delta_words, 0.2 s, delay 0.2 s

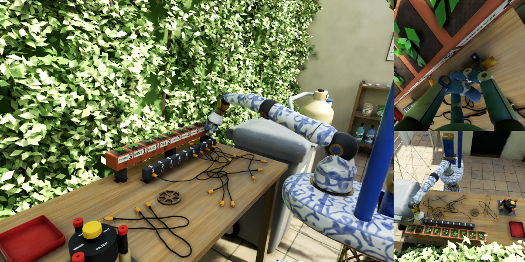R 88 502 1422, -38 92 8, 86 39 -32, 13, tips 0 29 102, -3 1 137, -10 -5 141. Base. Camera 602, 1 32 95, 100 -4 0

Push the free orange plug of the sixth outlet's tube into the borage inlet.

R right 9 down 7 near 8 open 10t500500500i486493487m519501490 B500500500
